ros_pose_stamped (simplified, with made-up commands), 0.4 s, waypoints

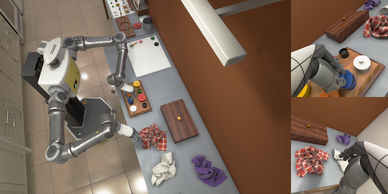R 577 -458 1116, 0 0 -100, 97 -26 0, 104, tips 9 -10 133, 25 112 135, 7 113 135, -11 113 131. L 546 -105 938, 0 -19 -98, -100 4 -1, 5, tips 16 -36 134, 26 -58 136, 7 -57 135, -11 -47 60. Base. Camera 723 -833 2366, -3 46 -89, 100 1 -3
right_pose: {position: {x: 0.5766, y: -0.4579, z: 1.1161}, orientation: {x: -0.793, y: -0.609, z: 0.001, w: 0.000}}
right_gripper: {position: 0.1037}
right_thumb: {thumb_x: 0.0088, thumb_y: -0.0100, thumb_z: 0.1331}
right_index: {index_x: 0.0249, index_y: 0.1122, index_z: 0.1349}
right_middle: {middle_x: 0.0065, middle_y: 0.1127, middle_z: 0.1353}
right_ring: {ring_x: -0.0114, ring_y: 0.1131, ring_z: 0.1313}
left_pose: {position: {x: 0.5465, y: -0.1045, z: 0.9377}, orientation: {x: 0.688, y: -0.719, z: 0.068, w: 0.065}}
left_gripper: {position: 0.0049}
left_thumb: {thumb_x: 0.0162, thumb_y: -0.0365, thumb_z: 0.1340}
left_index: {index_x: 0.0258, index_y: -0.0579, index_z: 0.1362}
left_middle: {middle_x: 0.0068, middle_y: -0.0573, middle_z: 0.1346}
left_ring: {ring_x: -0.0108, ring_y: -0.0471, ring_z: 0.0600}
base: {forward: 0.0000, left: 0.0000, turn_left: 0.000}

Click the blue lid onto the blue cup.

right_pose: {position: {x: 0.5766, y: -0.4581, z: 1.1160}, orientation: {x: -0.793, y: -0.609, z: 0.001, w: 0.000}}
left_pose: {position: {x: 0.5490, y: -0.1044, z: 0.9278}, orientation: {x: 0.690, y: -0.717, z: 0.085, w: 0.057}}
left_gripper: {position: 0.0000}
left_thumb: {thumb_x: 0.0171, thumb_y: -0.0500, thumb_z: 0.1297}
left_index: {index_x: 0.0227, index_y: -0.0465, index_z: 0.1319}
left_middle: {middle_x: 0.0067, middle_y: -0.0540, middle_z: 0.1329}
left_ring: {ring_x: -0.0107, ring_y: -0.0465, ring_z: 0.0602}
